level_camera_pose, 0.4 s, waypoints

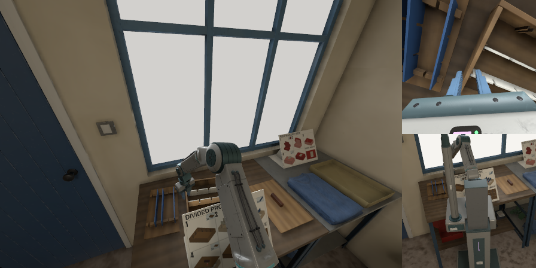R -94 733 564, 0 100 0, 78 0 62, 27. Base. Camera 1632, 0 47 88, 100 0 0
R477683391500600500578500562027 B500500500

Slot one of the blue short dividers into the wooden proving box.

R457686389500600501598500521027
